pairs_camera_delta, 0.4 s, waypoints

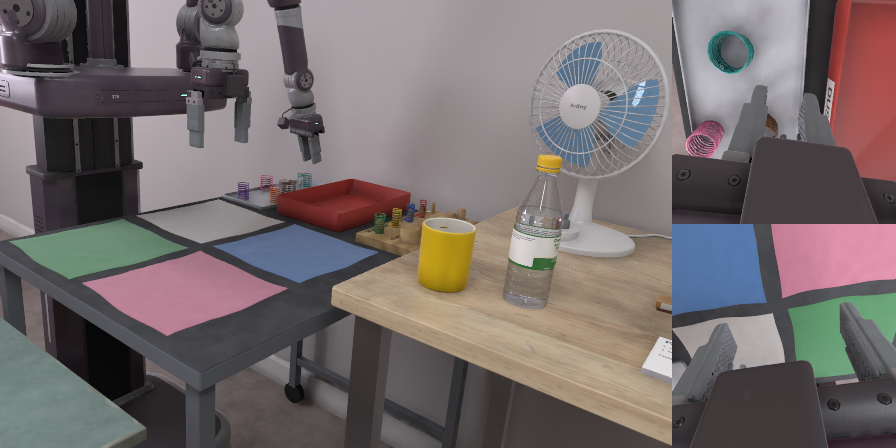R -211 -157 1044, -7 95 30, -62 19 -76, 94. L -69 -189 1625, 14 88 46, 68 26 -69, 30. Base. Camera 421, 7 -95 -30

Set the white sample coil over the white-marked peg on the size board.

R: position x=+0 y=+0 z=+0 rotation rx=+0.0 ry=+0.0 rz=-0.1 | L: position x=-31 y=+23 z=+14 rotation rx=+0.3 ry=-3.7 rz=-0.8 | base forward=+0 left=+0 turn_left=+0.0
